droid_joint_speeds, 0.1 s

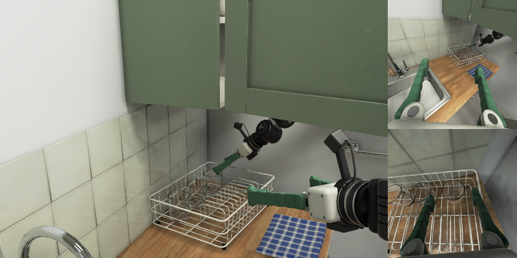R joints 124 34 -122 80 -35 -23 136, 835 -335 160, 74 -4 -67, -6 -100 0, 100. L joints -9 70 74 138 -55 19 -82, 448 375 435, 72 -62 -30, -66 -75 -5, 124. Torso joints 506. Camera 329 1016 742, 41 -87 -28, -91 -42 -2

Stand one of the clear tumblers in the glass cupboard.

[-0.06, -0.05, 0.00, -0.12, 0.05, 0.03, -0.04, 0.19, 0.00, 0.00, -0.01, -0.01, 0.00, 0.00, -0.01, 0.00, 0.000]
